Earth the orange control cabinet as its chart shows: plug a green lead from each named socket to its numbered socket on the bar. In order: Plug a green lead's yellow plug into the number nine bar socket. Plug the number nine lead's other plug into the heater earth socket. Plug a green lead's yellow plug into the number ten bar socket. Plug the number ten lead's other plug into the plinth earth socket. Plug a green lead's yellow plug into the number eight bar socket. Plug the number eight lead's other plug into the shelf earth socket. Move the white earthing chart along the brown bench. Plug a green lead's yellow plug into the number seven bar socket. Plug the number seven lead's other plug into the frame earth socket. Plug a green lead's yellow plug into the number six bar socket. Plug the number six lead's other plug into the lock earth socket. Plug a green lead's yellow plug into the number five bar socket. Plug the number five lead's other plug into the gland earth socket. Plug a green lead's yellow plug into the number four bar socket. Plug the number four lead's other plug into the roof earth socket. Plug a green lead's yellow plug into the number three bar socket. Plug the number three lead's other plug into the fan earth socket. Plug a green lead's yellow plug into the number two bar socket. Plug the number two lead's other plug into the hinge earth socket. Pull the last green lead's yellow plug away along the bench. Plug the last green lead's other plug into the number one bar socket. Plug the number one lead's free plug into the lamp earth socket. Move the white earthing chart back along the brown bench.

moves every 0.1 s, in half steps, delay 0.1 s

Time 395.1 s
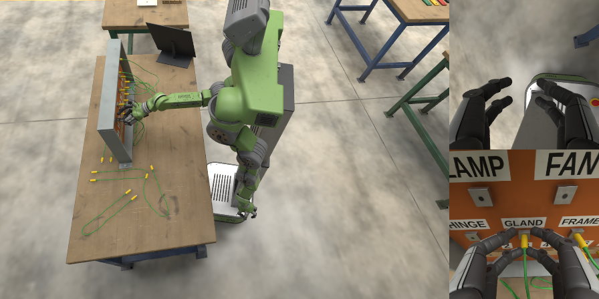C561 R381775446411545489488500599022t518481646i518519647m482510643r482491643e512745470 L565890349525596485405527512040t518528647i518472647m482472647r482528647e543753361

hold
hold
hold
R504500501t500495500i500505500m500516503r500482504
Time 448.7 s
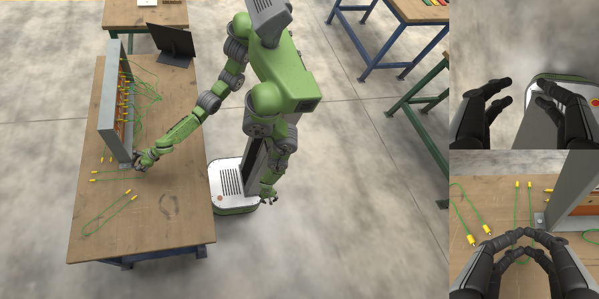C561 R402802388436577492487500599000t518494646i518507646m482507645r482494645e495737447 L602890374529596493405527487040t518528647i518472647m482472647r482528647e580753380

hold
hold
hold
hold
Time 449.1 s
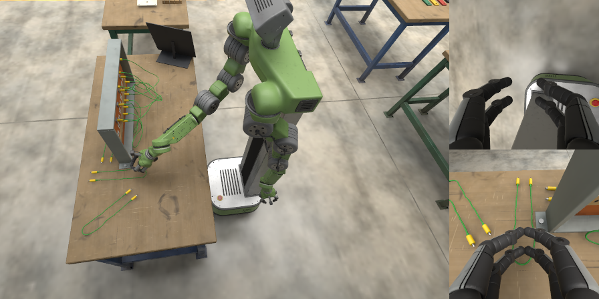C561 R402802388436577491486500599000t518494646i518507646m482507645r482494645e495737447 L602890374528596492405527487040t518528647i518472647m482472647r482528647e580753380

R500512502
R498526502
R500534500
R500536500
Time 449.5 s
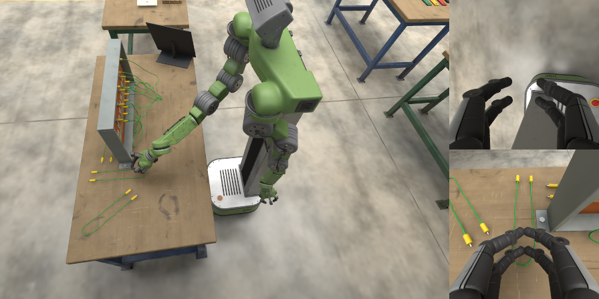C561 R402807388436577492487500599000t518494646i518507646m482507645r482494645e494738446 L602890374528596492405527487040t518528647i518472647m482472647r482528647e580753380

R500534500
R500532502
R500524502
R502520502
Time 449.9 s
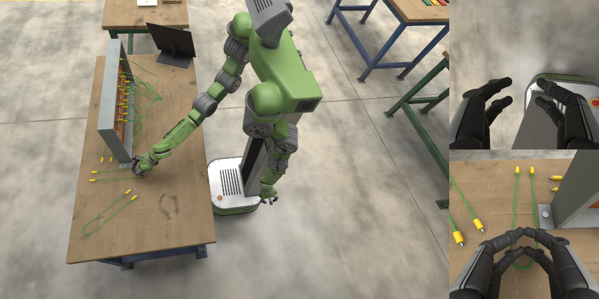C561 R402814387436577492486500599000t518494646i518507646m482507645r482494645e492739444 L602890374528596493405527487040t518528647i518472647m482472647r482528647e580753380

R502512502
R502508502
hold
R500500502
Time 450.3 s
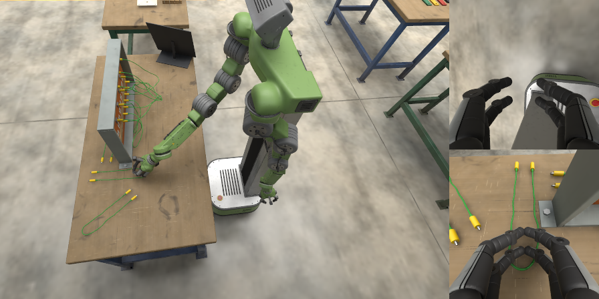C561 R402816387436577491486500599000t518494646i518507646m482507645r482494645e492739444 L602890374528596493405527487040t518528647i518472647m482472647r482528647e580753380

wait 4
R502498502
R504498503
Ri500496499
hold
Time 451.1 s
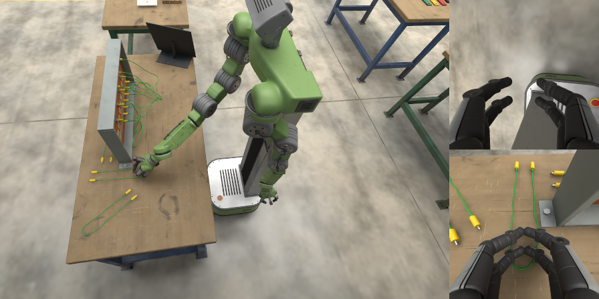C561 R402816387436577491486500599000t518494646i518507646m482507645r482494645e492740444 L602890374528596493405527487040t518528647i518472647m482472647r482528647e580753380

hold
R522498503500504498500
R546498504501510496500
R570500505501514494500
R584498503499518492500
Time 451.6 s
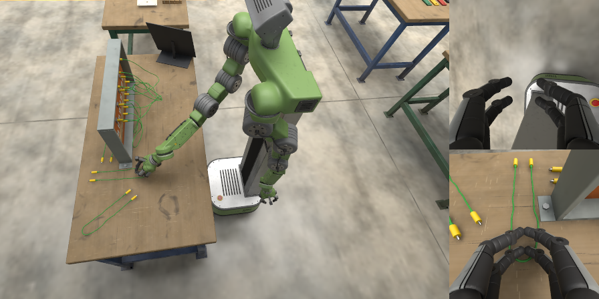C561 R409816388438578494491500600000t518494646i518507646m482507645r482494645e497741446 L602890374529596493405527487040t518528647i518472647m482472647r482528647e580753380

R594500505499518490500t500508496i500489494m500489495r500511495
R594500505501518492500t500519489i500473483m500473484r500527484
R594500507501518492500t500529481i500461470m500461471r500539471
R592500504501516492500t500529480i500460469m500461470r500539470
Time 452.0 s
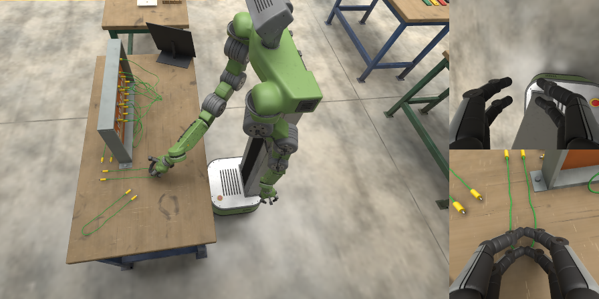C561 R428816388442581502504500600000t518495645i518505645m482505645r482495645e508744449 L602890374528596493405527487040t518528647i518472647m482472647r482528647e580753380

R594502505499516492500t500528481m500461470r500539470
R594502505499516492500t500528481
R594502507501514492500t500527481i500461470r500538471
R592500506501514492500t500522486i500467478m500468478r500531478
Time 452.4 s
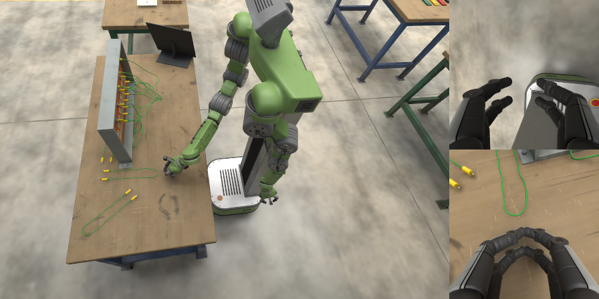C561 R448816389447584507515501599000t518496645i518505645m482505645r482496645e516745452 L602890374528596493405527487040t518528647i518472647m482472647r482528647e580753380

R594500507499514492500t500515490i500476485m500477485r500523485
R592500506499514492500t500509495i500485492m500486492r500514492e527494510
R588502506499514494500t500502499i500495498m500496498r500504498e525494507
R578502505499512494500t500499500i500500499m500501500r500499500e522498505
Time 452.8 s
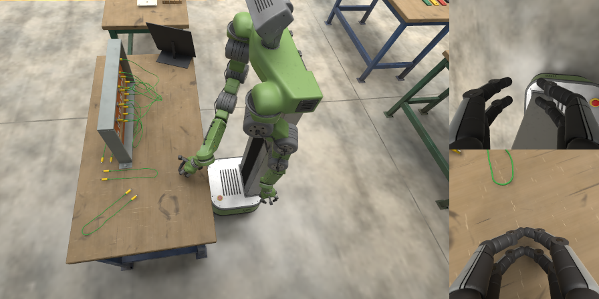C561 R468816390452587511524501597000t518495645i518506645m482506645r482495645e522744455 L602890374528596493405527487040t518528647i518472647m482472647r482528647e580753380

R562502504499508494500t500499499i500500499e516500504
R544500504501506496500e510498501
R522500503i500499500m500498499e504498499
Rt500494501i500506502m500505501r500495501e500500498
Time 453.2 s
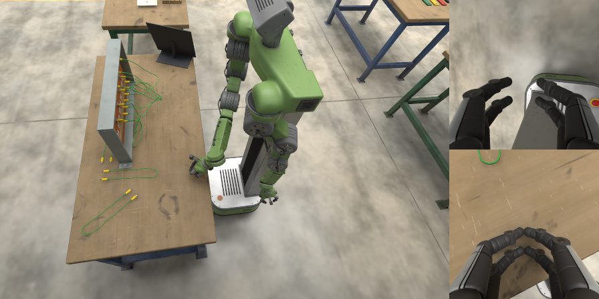C561 R480816391454588514530500596000t518493645i518507645m482507645r482493645e524744456 L602890374528596492405527487040t518528647i518472647m482472647r482528647e580753380

Rt500496501i500503502m500503501r500498501
R500500502t500498501i500501501m500502501r500499501
Rt500500501i500498501m500500501
R500498502t500493501i500508500m500508501r500491501
R500488502t500487500i500514500m500513500r500486500
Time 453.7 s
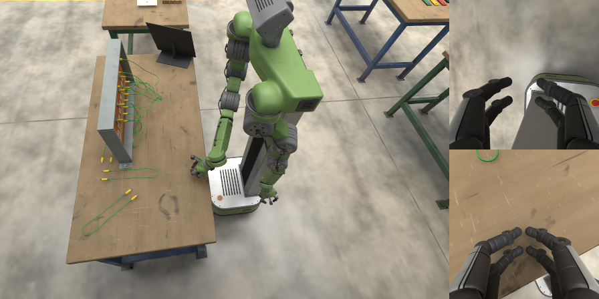C561 R481816391455588514530500595007t518487646i518511647m482512647r482489647e524744456 L602890374528596492405527487040t518528647i518472647m482472647r482528647e580753380

R500474502t500486500i500516500m500515500r500484500
R498452502i500510500m500510500r500490500
R498436502t500497500m500505500
R500430502
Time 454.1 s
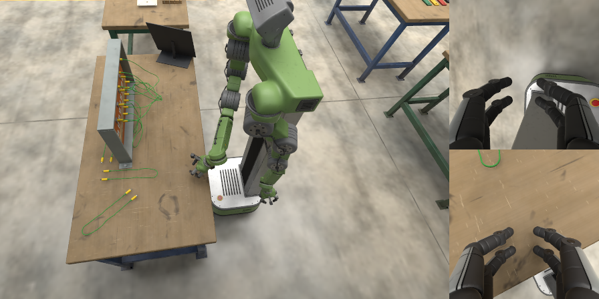C561 R480809391455588514529500596035t518474646i518525647m482525647r482475647e525741457 L602890374528596493405527487040t518528647i518472647m482472647r482528647e580753380

R500440502
R500466502t500501500i500499500m500499500r500501500
R498488502
hold
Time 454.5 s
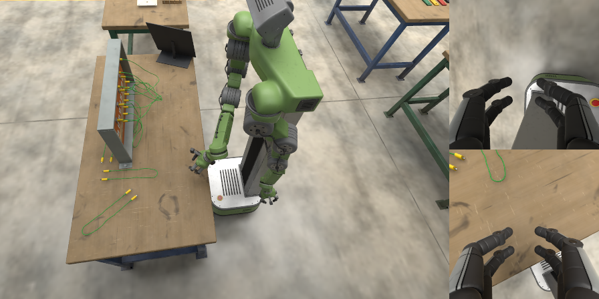C561 R481799391455588514530500596035t518475646i518525647m482526647r482475647e525738458 L602890374528596492405527487040t518528647i518472647m482472647r482528647e580753380

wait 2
R500500502
hold
R498502502
hold
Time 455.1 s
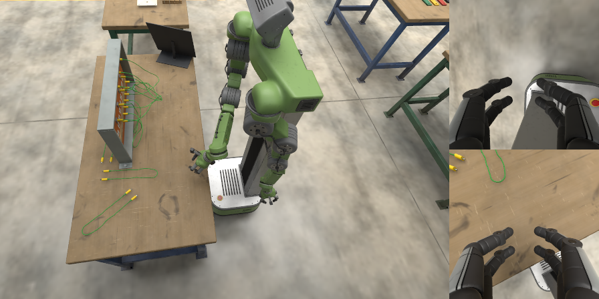C561 R480799391455588514530500595034t518475646i518525647m482525647r482475647e525738458 L602890374528596492405527487040t518528647i518472647m482472647r482528647e580753380

hold
hold
R472500500500494502500t500503500i500495500m500496500r500504500
R441502500501488506500t500504500i500494500m500495500r500505500
R411504498501484508500t500504500i500494499m500495500r500505500
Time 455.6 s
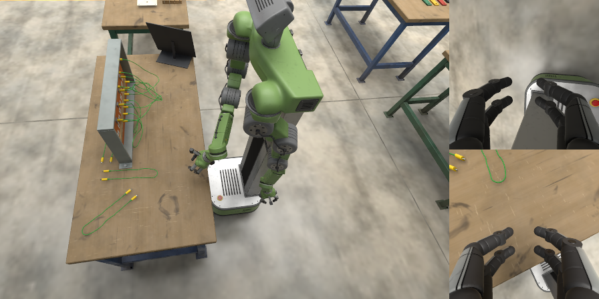C561 R476799391454588513527500596030t518477646i518522647m482523647r482477647e523739457 L602890374528596492405527487040t518528647i518472647m482472647r482528647e580753380

R391506497502480512500t500504500i500494499m500495500r500505500e475504495
R379506496502476514500t500504500i500494500m500495500r500505500e471504494
R379506496500474514500t500504500m500495500r500505500e470508496
R379506496498474514500t500504500i500495500m500495500r500505500e468508496
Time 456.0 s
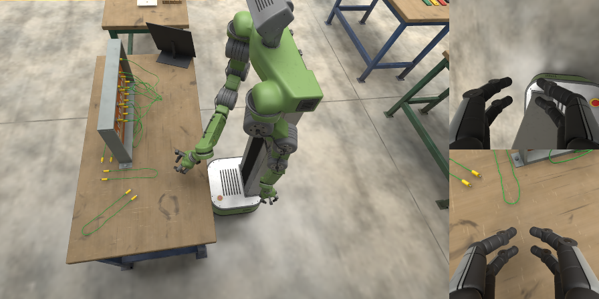C561 R453801390445583507512499599017t518482646i518515647m482517647r482483647e517740455 L602890374528596492405527487040t518528647i518472647m482472647r482528647e580753380

R379504496498474516500t500504500i500495500m500495500r500505500
R387504497498476516500t500504500i500495500m500495500r500505500
R397504498498478514500t500504500i500495500m500495500r500505500
R419504499498480512500t500504500i500495500m500495500r500506500
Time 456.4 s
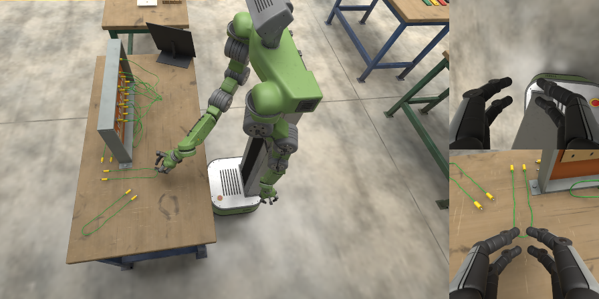C561 R429802388437578497495500600007t518487646i518510647m482511647r482489647e509741453 L602890374528596492405527487040t518528647i518472647m482472647r482528647e580753380

R443502500497486510500t500504500i500495500m500495500r500506500
R471500502497492506500t500504501m500495500
Rt500504501
Rt500503500m500498499
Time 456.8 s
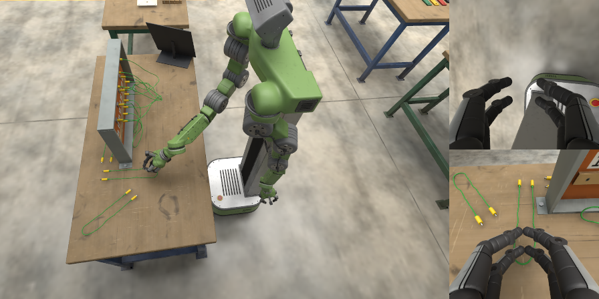C561 R418802388434575491487500599000t518491647i518506647m482507647r482493648e507742453 L602890374528596492405527487040t518528647i518472647m482472647r482528647e580753380

Rt500509495i500486493m500486493r500514493
Rt500512494i500482491m500481491r500519491
Rt500504498i500492497m500491497r500508497
R498508500i500494498m500493498r500507498
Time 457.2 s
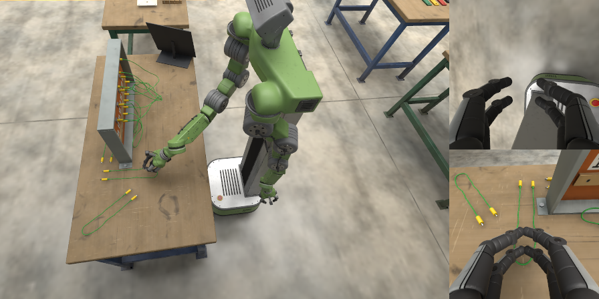C561 R418802388434574491486501599000t518494647i518505647m482506647r482494647e507742453 L602890374528596492405527487040t518528647i518472647m482472647r482528647e580753380

R496520499t500503498i500495497m500494497r500506497
R496530501t500503498
R496534501
R496536501i500495498m500494497r500506497
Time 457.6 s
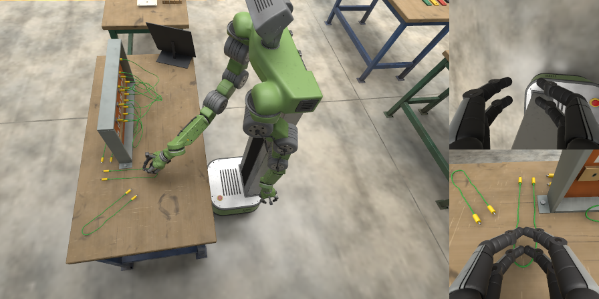C561 R417808387434574491486500599000t518493646i518505646m482506647r482494647e505743452 L602890374528596492405527487040t518528647i518472647m482472647r482528647e580753380

R496534501t500503499
R498528502
R500522502m500495498
R500516502
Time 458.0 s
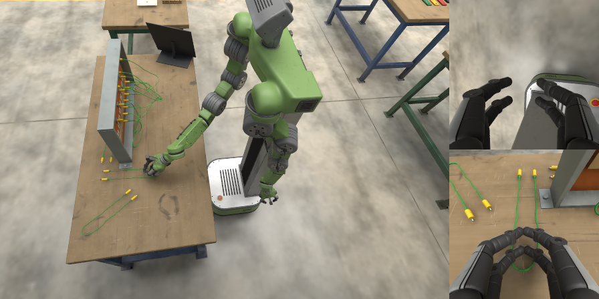C561 R417814387434574491487500599000t518493646i518505647m482506647r482494647e504744451 L602890374528596492405527487040t518528647i518472647m482472647r482528647e580753380

R500512502r500505498
R500506502t500503498r500505497
hold
hold
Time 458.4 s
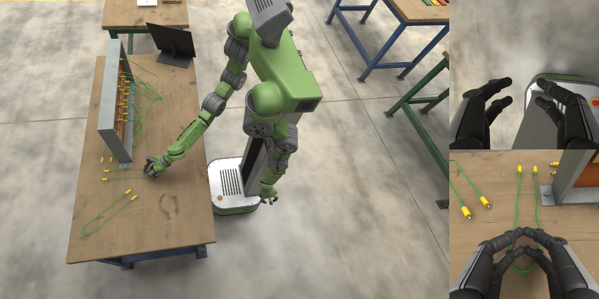C561 R417816387434574491486500599000t518492646i518505647m482506647r482493646e504745450 L602890374528596492405527487040t518528647i518472647m482472647r482528647e580753380

Rt500502499i500496498
Rm500496498r500505498
B497500500
B489501500
Rm500496498 B478502500
B466503500
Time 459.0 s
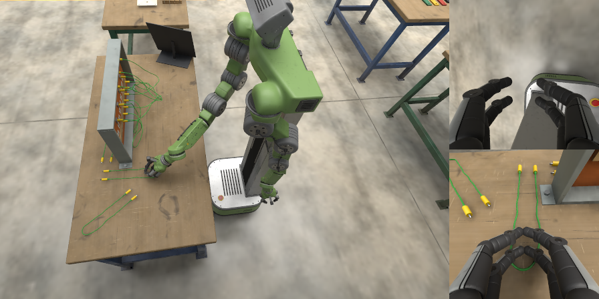C561 R420816387434574490486501599000t518492646i518505646m482506646r482494646e508745451 L606889374529595492405528487040t518528647i518472647m482472647r482528647e585753380

Rr500504498 B456504500
Rt500503499i500494498r500506498 B448504500
R508500503t500514493i500479489m500480489r500522489 B443504500
Rt500525485i500464475m500465476r500536475 B439505500
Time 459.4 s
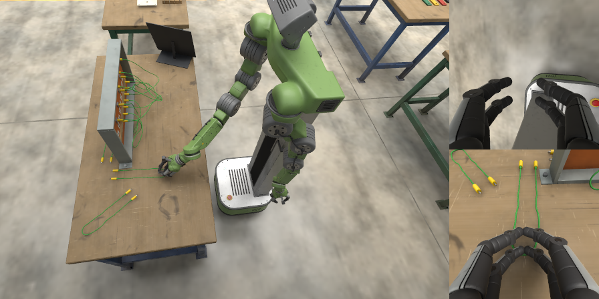C561 R443816389434574491486500599000t518493646i518504646m482506646r482495646e530745452 L628890375528596493405527487040t518528647i518472647m482472647r482528647e606753381

Rt500530480i500459466m500459467r500542466 B438505500
Ri500459467r500541467 B440505500
Rm500459468r500541467 B444504500
Rt500529481r500541467 B451504500
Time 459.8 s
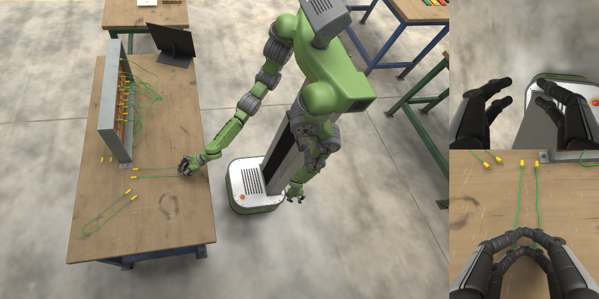C561 R468816390434574491486500599000t518494645i518503646m482505645r482496646e555745453 L653890377528596492405527487040t518528647i518472647m482472647r482528647e631753382

B459503500
Rt500530481i500459467m500458468r500542467 B469503500
B480502500
B492501500
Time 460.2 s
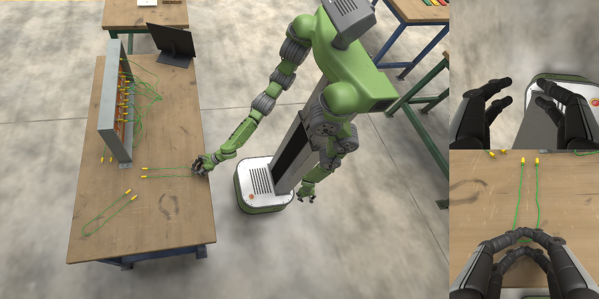C561 R483815391433574490486501599000t518494645i518503646m482505646r482496646e569745454 L668890377528596492405527487040t518528647i518472647m482472647r482528647e645753383

hold
Rt500526483i500463471m500462471r500538471
Rt500520487i500471479m500469479r500530479
Rt500513492i500479487m500478487r500522487
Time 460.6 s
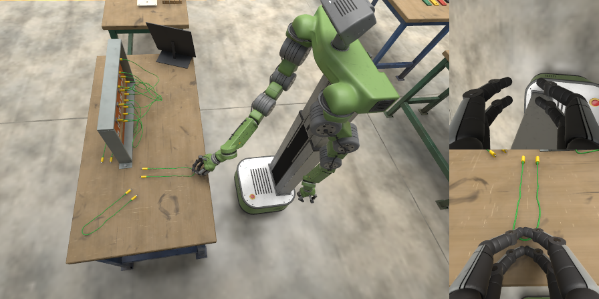C561 R482816391434574490486501599000t518494645i518503646m482505646r482496646e569745454 L667890377529596492405527487040t518528647i518472647m482472647r482528647e646753383

Rt500506496i500489494m500488493r500512493
Rt500500499i500499499m500497498r500502498
Rt500500499m500497498
Ri500499499m500497498
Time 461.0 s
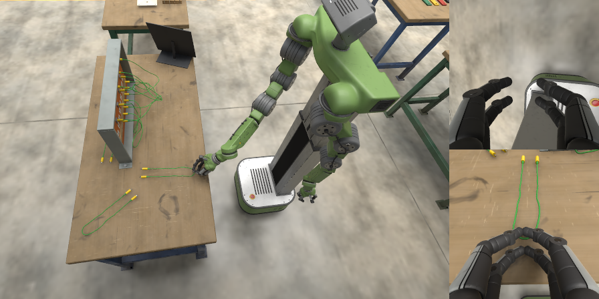C561 R483816391434574491486500599000t518491645i518505646m482506646r482494646e569745454 L668890377528596492405527487040t518528647i518472647m482472647r482528647e646753383

Rr500503498
hold
R502494502t500499500i500501500m500499499r500501499
R502484502t500492501i500510501m500509501r500491501
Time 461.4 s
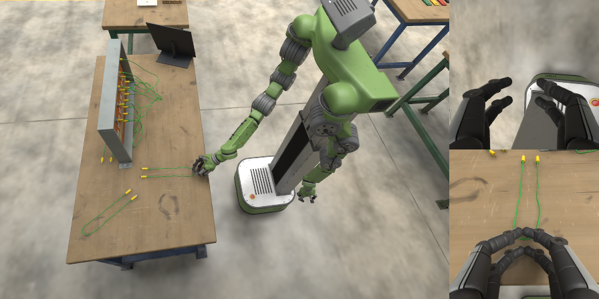C561 R482816391434574491486501599000t518491645i518505646m482506645r482493645e570745454 L667890377528596492405527487040t518528647i518472647m482472647r482528647e646753383

R500466502t500484501i500520501m500519501r500481501
R500448502t500483501i500521501m500521501r500480501
R500434502t500490500i500514500m500514500
R500430502i500506500m500506500r500494500
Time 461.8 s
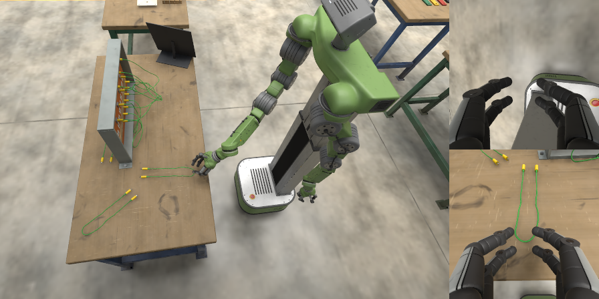C561 R482806391434574490486501599036t518473646i518525647m482526646r482474647e571743456 L667890377528596493405527487040t518528647i518472647m482472647r482528647e646753383

R500444502i500501500m500501500r500499500
R500472502t500501500m500499500
Rr500501500
Ri500499500r500501500
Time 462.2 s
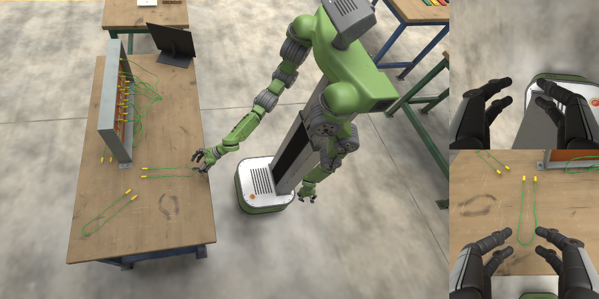C561 R482799391434574490486501599037t518474646i518526647m482527646r482473647e571741456 L667890377528596492405527487040t518528647i518472647m482472647r482528647e646753383

Rm500499500r500501500
R514500504r500501500
R539498507t500501500i500499500m500499500r500501500
R567498511r500501500
R591498514
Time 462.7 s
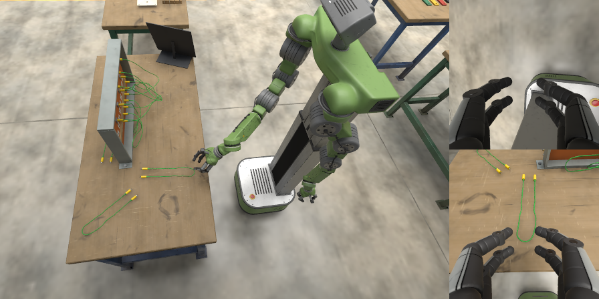C561 R488798391434574490486501599035t518474646i518525647m482526646r482474646e576742460 L667890377529596493405527487040t518528647i518472647m482472647r482528647e646753383

R589500514
R567500511
R535500507
R512502504
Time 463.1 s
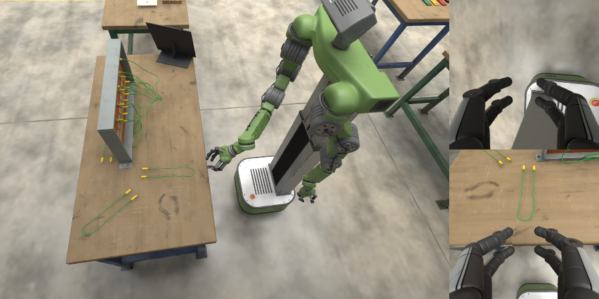C561 R504798394434574490486501599034t518475646i518525647m482526646r482475646e584744466 L668890377528596492405527487040t518528647i518472647m482472647r482528647e646753383

hold
hold
hold
B502499500
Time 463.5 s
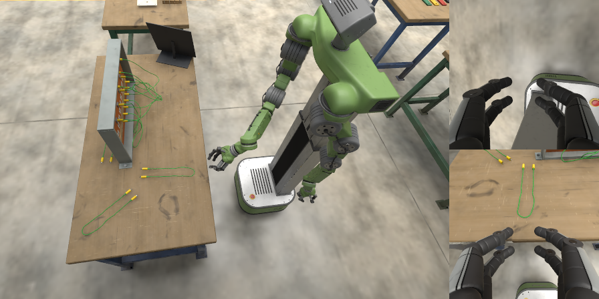C561 R504799394434574491486501599034t518475646i518525647m482526646r482475646e584744466 L667890377528596493405527487040t518528647i518472647m482472647r482528647e646753383

B508498500
R500500502 B517495500
B526492499
B535490499
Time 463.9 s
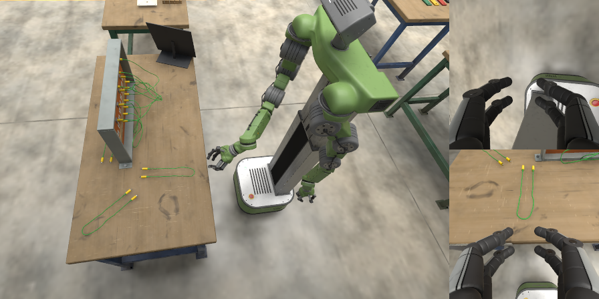C561 R501798394433574491486500599034t518475646i518525647m482526646r482475646e577744468 L663890378528596493405527487040t518528647i518472647m482472647r482528647e639753384

B543488499
B550485499
B555483499
B559483499
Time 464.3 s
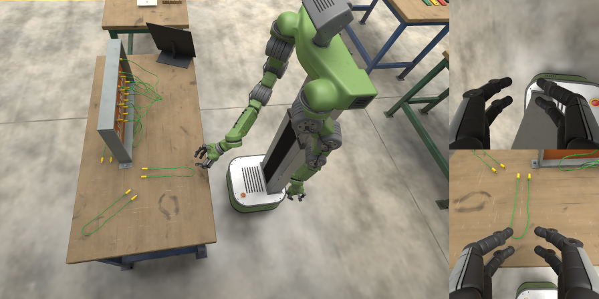C561 R480799398434574491487500599034t518475646i518525647m482526646r482475646e556744471 L643890381528596492405527487040t518528647i518472647m482472647r482528647e618753387

B562482499
B564481499
B565481499
B564481499
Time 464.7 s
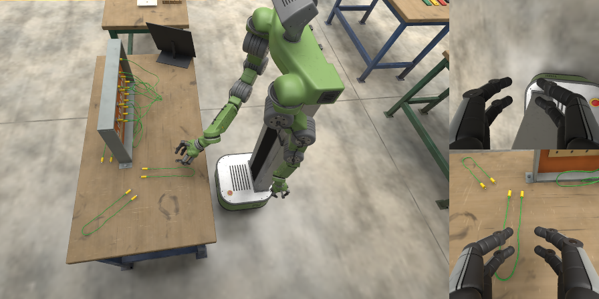C561 R453798403434574491487501599034t518475646i518525647m482526646r482475646e529744475 L615890385528596492405527487040t518528647i518472647m482472647r482528647e590753392

B562482499
B559483499
B554484499
B547486499
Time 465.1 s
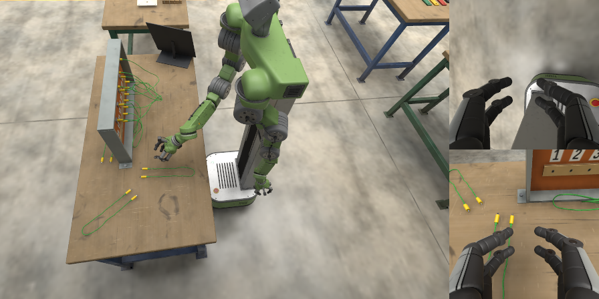C561 R422799408434574491487501599034t518475646i518525647m482526646r482475646e503744480 L585890390529596492405528488040t518528647i518472647m482472647r482528647e563753396

B540488499
R506496501 B533490499
B524493500
B515496500
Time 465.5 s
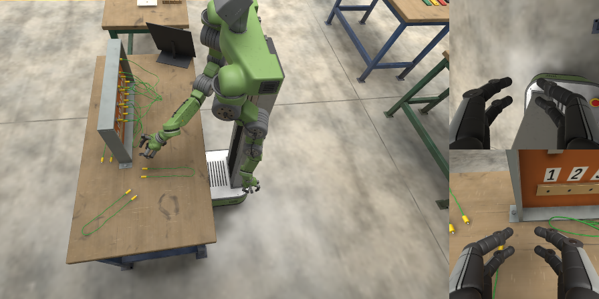C561 R408799411434574491488501599034t518475646i518525647m482526646r482475646e488744482 L571890392529595492405528488040t518528647i518472647m482472647r482528647e549753398

B507498500
hold
hold
hold
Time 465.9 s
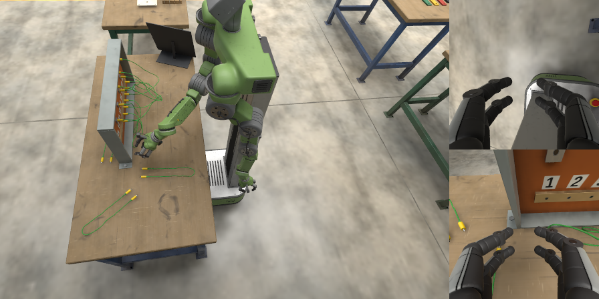C561 R406799411434574491488501599034t518475646i518525647m482526646r482475646e486744482 L568890393528596492405527488040t518528647i518472647m482472647r482528647e547753398

hold
hold
R503506490499500512500
R513510475497498524500
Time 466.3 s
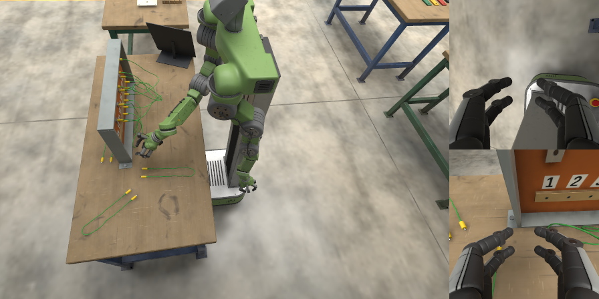C561 R406798411433574491488501599034t518475646i518525647m482526646r482475646e487744482 L569890392528596492405527488040t518528647i518472647m482472647r482528647e547753398

R525514461496496536500
R528516453494496546500
R528518451492496547500
R526518453493496543500
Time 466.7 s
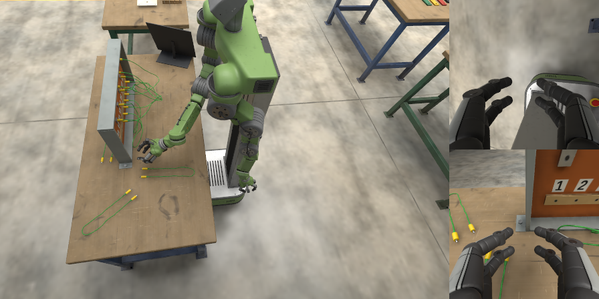C561 R410801402415552488486500599034t518475646i518525647m482526646r482475646e489750478 L569890393528596492405527488040t518528647i518472647m482472647r482528647e547753398

R521516464494496533500
R513510475495496524500
R507506489
R502500498500498504500
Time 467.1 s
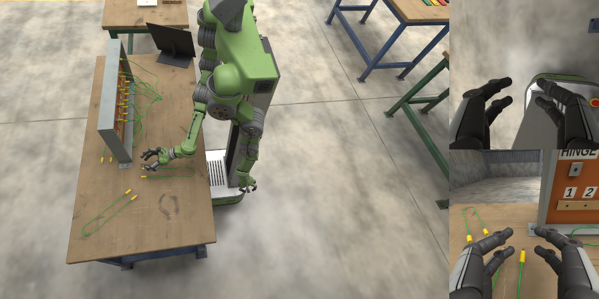C561 R414803394406532484483500599034t518475646i518525647m482526646r482475646e490753473 L568890392528596492405527488040t518528647i518472647m482472647r482528647e547753398

R500500504
hold
R500502502t500501500i500497500m500498500r500502500
R500512502t500504500i500495500m500496500r500505500
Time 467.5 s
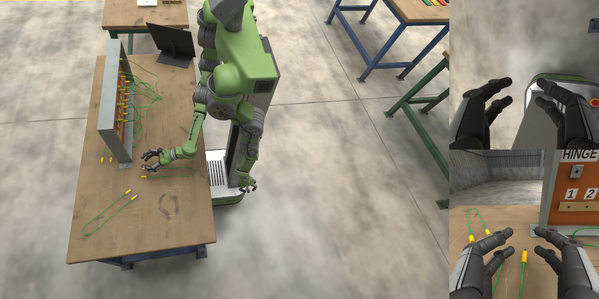C561 R414803394406531484483500599034t518475646i518525647m482526646r482475646e490753473 L569890393528596492405527488040t518528647i518472647m482472647r482528647e547753398

R500526502i500495500
R500536500t500503500i500496500m500496500r500505500
R500538500i500496499m500497499r500504499
R500536502t500511496i500482493m500483494r500517493
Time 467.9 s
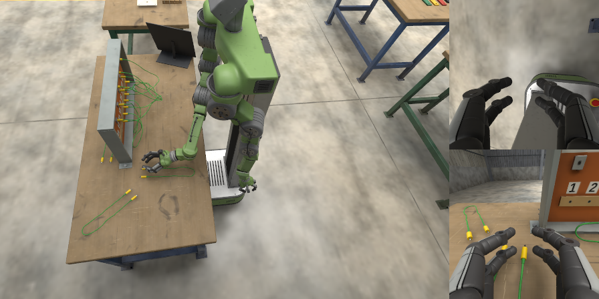C561 R414809394406531484483500599024t518479646i518520647m482521646r482480646e490754470 L568890392528596492405527488040t518528647i518472647m482472647r482528647e547753398

R500534502t500500501i500499500m500500501r500501500
R500524502t500507498i500489496m500489497r500511496
R500514502t500496502i500509503m500506503r500492503
R500506502
